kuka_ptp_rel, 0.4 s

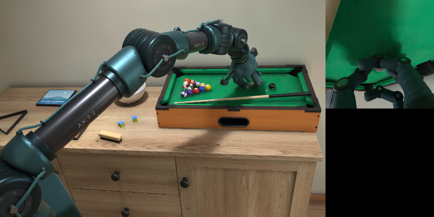R joints -9 68 42 1 42 -80, 910 143 95, 46 6 -88, 0 100 7, 30, tips 0 -25 144, 35 -21 106, 12 23 146, -12 22 146, -35 -21 107. Camera 77 -590 727, 42 72 -55, 82 -57 -11

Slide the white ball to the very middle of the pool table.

GRIP(24.5)
SET_thumb({thumb_x 0.0, thumb_y 3.5, thumb_z 2.0})
SET_middle({middle_x 0.0, middle_y -3.3, middle_z 0.8})
SET_ring({ring_x 0.0, ring_y -3.8, ring_z 0.8})
